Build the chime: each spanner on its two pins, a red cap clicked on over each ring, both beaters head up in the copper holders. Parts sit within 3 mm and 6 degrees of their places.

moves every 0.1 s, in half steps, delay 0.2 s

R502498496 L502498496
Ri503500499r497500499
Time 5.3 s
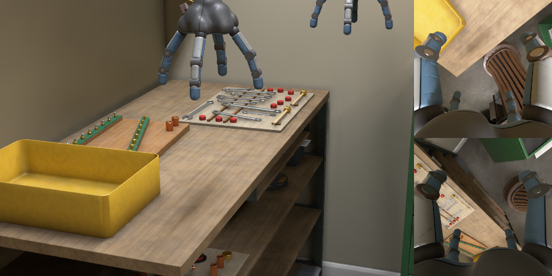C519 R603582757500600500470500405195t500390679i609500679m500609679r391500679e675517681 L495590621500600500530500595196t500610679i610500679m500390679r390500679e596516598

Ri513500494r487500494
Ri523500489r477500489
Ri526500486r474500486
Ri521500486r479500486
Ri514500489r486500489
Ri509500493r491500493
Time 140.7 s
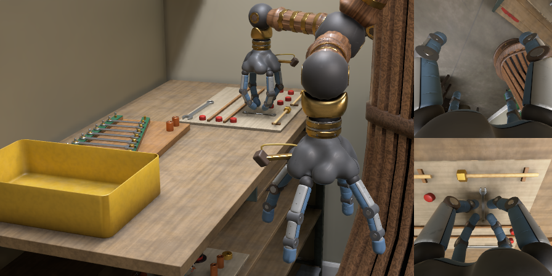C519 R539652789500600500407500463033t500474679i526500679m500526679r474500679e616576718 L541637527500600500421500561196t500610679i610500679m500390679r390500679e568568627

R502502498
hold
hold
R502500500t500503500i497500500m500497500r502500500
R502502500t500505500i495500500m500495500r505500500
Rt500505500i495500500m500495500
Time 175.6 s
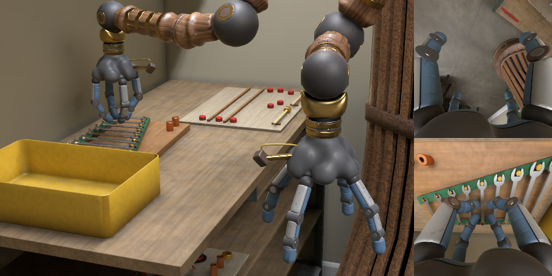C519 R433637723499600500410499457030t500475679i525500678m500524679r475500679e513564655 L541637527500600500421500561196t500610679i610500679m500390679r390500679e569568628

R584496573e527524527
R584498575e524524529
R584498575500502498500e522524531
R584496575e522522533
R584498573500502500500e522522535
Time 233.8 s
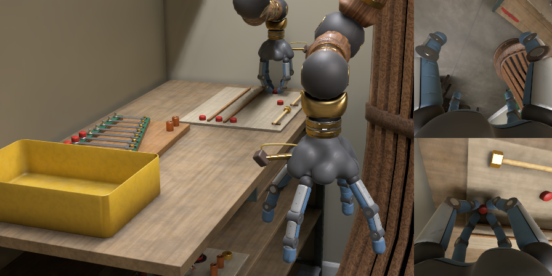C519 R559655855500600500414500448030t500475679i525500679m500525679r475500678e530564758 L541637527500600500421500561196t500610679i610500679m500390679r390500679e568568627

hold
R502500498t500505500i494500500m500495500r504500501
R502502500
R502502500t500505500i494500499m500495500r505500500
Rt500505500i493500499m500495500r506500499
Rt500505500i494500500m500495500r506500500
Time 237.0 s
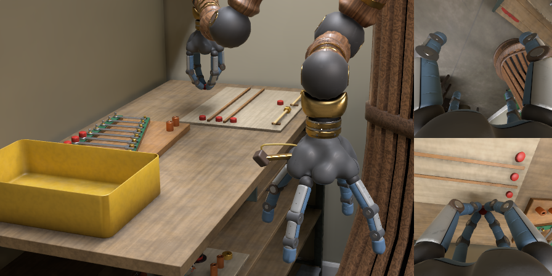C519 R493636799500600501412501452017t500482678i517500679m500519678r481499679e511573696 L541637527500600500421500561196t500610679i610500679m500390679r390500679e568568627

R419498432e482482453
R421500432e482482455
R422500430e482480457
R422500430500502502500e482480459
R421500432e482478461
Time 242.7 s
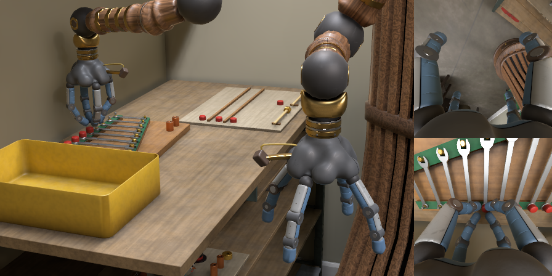C519 R412641731499600500410500456022t500480678i519501678m500522678r477500679e492551666 L541637527500600500421500561196t500610679i610500679m500390679r390500679e569568628

R593492555e532528500
R595492555i502500500e532530506
R595492553e532528508
R593490553i501500500e529526512
R595490553e527526515
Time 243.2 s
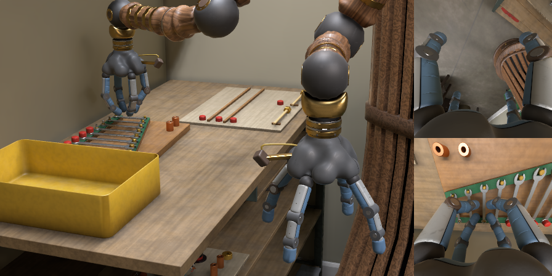C519 R437639745499600500410499456029t500475679i524500679m500524679r475500678e502560664 L541637528500600500421500561196t500610679i610500679m500390679r390500679e569568628

R595492553e527526517
R593494553e525524521
R595494553e525524523
R595494553e525524527
R595496555e524524529
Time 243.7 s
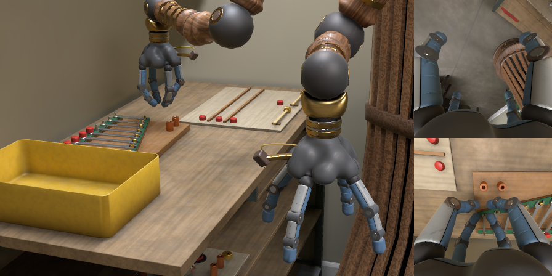C519 R463637760499600500410499456030t500475679i525500679m500524679r475500678e511567667 L541637527500600500421500561196t500610679i610500679m500390679r390500679e569568627

R595496555e524522533
R593498553e524522535
R593500551e526522537
R595502553e528522540
R595502553e528520542
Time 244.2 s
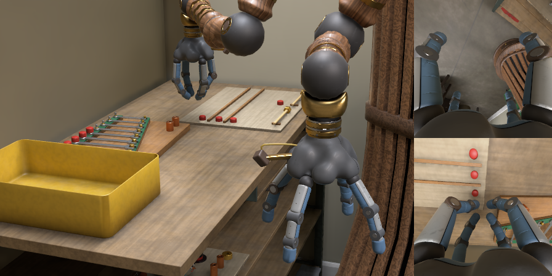C519 R488637776499600500410500456030t500475679i525500679m500524679r475500678e518574675 L541637527500600500421500561196t500610679i610500679m500390679r390500679e568568627

R595504553e530520546
R593506553e534520546
R593510553e538520548
R595510553500500500500e541518550
R595510553e545518550
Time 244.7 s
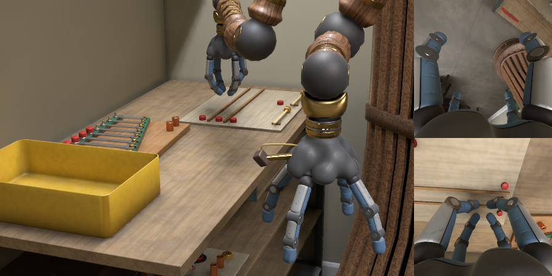C519 R514638791500600500410500456030t500475679i525500679m500524679r475500678e527580687 L541637527500600500421500561196t500610679i610500679m500390679r390500679e568568627

R593512553e550516549
R588512549e552514547
R582510546e554512545
R572508542e562512539
R560506533e548508531
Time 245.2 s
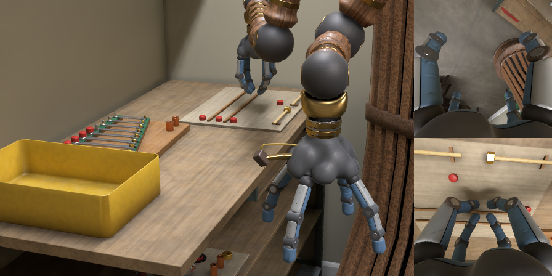C519 R539642805500600499410500456030t500475679i525500679m500524679r475500678e540585702 L541637528500600500421500561196t500610679i610500679m500390679r390500679e568568627

R553506529e503498526
R551508529e462490528
R549512529e462488532
R541518524e483494525
R527518515e497498514
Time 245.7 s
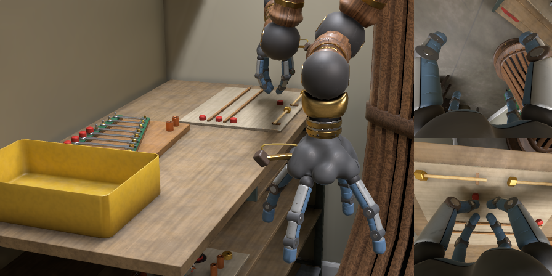C519 R555645815499600499410499456030t500475679i525500679m500524679r475500678e545585711 L541637527500600500421500561196t500610679i610500679m500390679r390500679e568568627

R514514507e502500504
hold
hold
hold
hold
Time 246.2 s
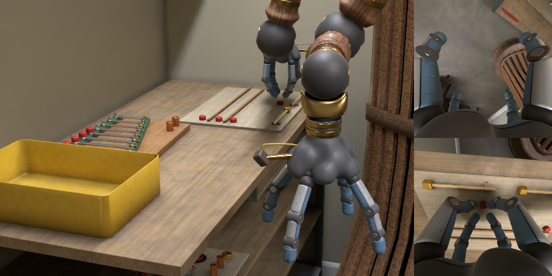C519 R559648818500600500410500456030t500475679i525500679m500524679r475500678e543584715 L541637527500600500421500561196t500610679i610500679m500390679r390500679e568568627

hold
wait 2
R502516498
R500532500
R500532500
R502522500500500500500
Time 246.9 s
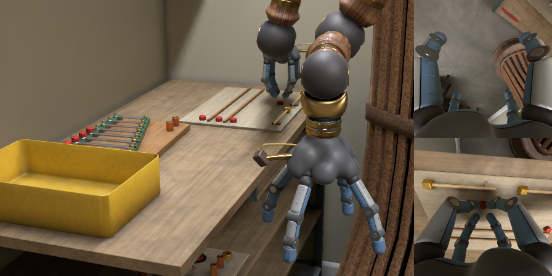C519 R559650818500600500410500456030t500475679i525500679m500524679r475500678e544584715 L541637527500600500421500561196t500610679i610500679m500390679r390500679e568568627

R502510498
R502502498
hold
hold
R502500500t500505500i495500500m500495500r504500501
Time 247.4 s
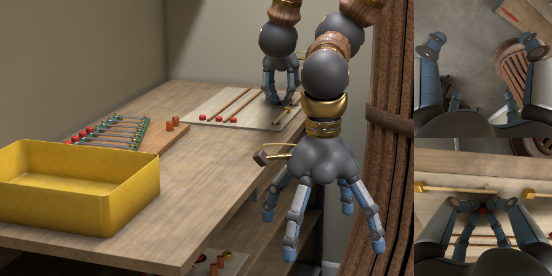C519 R559655818500600500410500456030t500475679i525500679m500524679r475500678e545585715 L541637528500600500421500561196t500610679i610500679m500390679r390500679e568568627

R502502500
Rt500506500i495500500m500495500r505500500
Rt500506500i495500500m500494500r506500500
Rt500506500i495500500m500494500r507500499
Rt500500499i499500499m500499499r506500499
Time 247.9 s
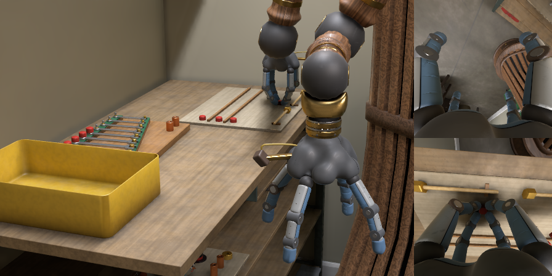C519 R559655818500600500410500456020t500481679i520500679m500520679r479500679e545585715 L541637527500600500421500561196t500610679i610500679m500390679r390500679e568568627

Rt500504497i495500497m500494496r505500497
Rt500508496i491500495m500490494r509500495
Rt500509496i490500495m500489494r509500494
Rt500508496m500489495
R502496498
R496476496e492498498
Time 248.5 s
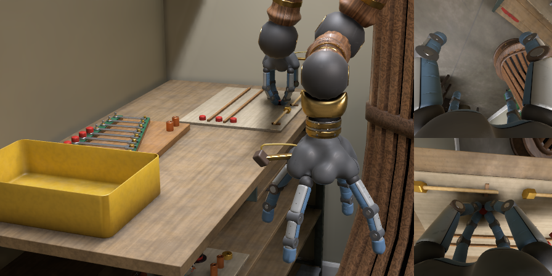C519 R559655818500600500410500456017t500483679i518500679m500519679r482500679e545585715 L541637528500600500421500561196t500610679i610500679m500390679r390500679e568568627

R486458491
R469462480e515506479
R453474472
R446480467e494502470
R434482462e438488469
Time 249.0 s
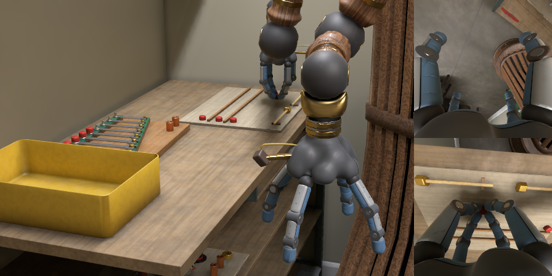C519 R555649816500600500410500456016t500483679i518500679m500519680r482500679e546585712 L541637528500600500421500561196t500610679i610500679m500390679r390500679e568568627

R422480458e420482462
R414478451e434484456
R411476449e446484455
R411474449e450482455
R411474449e454482456
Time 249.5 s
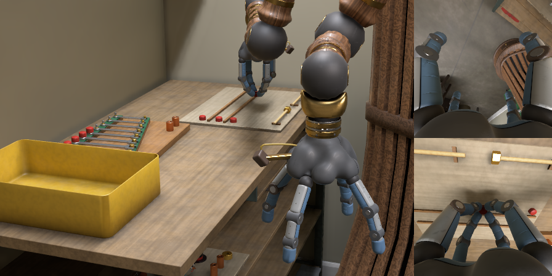C519 R535644805500600501410500456016t500483679i518500679m500519680r482500679e534583701 L541637528500600500421500561196t500610679i610500679m500390679r390500679e568568627

R407478449e456480456
R407480449e458480458
R407482449e462478458
R407484449e466478460
R407488447e466476462
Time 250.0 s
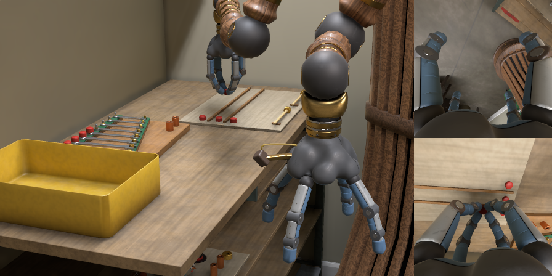C519 R509638791500600500410500456016t500483679i518500679m500519679r482500679e522578688 L541637527500600500421500561196t500610679i610500679m500390679r390500679e568568627

R407492447e468476462
R405494447e470476466
R407498447e470476468
R407502447e470476470
R407502447e471474474
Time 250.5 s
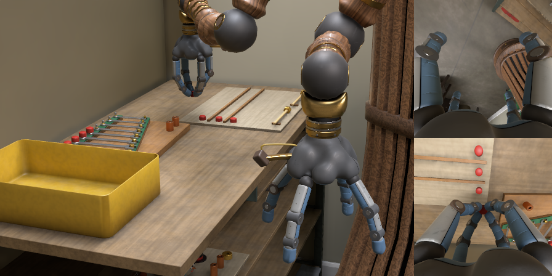C519 R482635776500600500410500456016t500483679i518500679m500519679r482500679e513571677 L541637527500600500421500561196t500610679i610500679m500390679r390500679e568568627

R407502449e471474478
R407504449i491499495m500489494r508500496e469472480
R407504447e469472482
R407504447e469472486
R407506447e476482497
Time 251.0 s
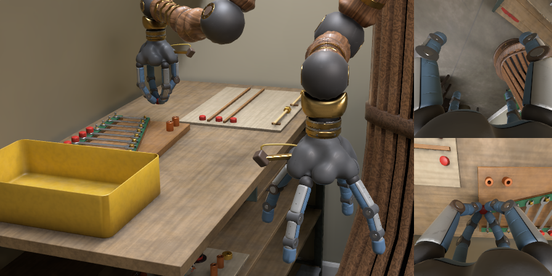C519 R456637762501600500410500456016t500483679i518500679m500519679r482500679e505564670 L541637527500600500421500561196t500610679i610500679m500390679r390500679e569568627

R407506449e476482503
R411504449e470474502
R413504449e466468502
R424506456e468472506
R438508465e472478509
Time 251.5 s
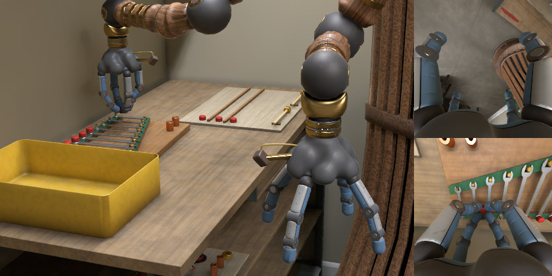C519 R429639748501600500410501456016t500483679i518500679m500518679r482500679e497557669 L541637527500600500421500561196t500610679i610500679m500390679r390500679e569568627

R457508476e480486509
R477510485e490492507
R492508494
hold
hold
